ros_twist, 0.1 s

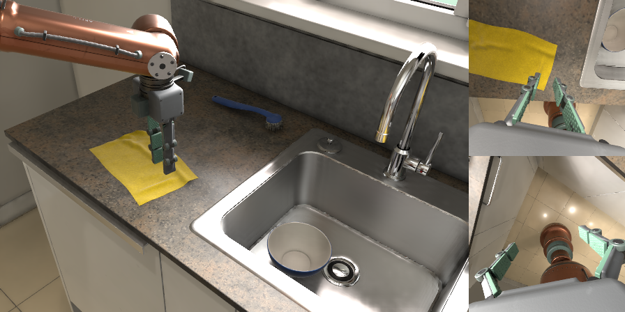R 510 14 1150, 0 0 -100, 0 -100 0, 138. L 382 751 1002, 0 0 -100, 56 -83 0, 34. Camera 443 2 1580, 10 79 -61, 99 -9 4

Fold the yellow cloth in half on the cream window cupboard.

right_twist: {linear: {x: 0.000, y: 0.000, z: 0.000}, angular: {x: 0.00, y: 0.00, z: 0.00}}
right_gripper: {position: 0.138}
left_twist: {linear: {x: 0.004, y: 0.001, z: -0.013}, angular: {x: 0.09, y: -0.09, z: 0.00}}
left_gripper: {position: 0.034}
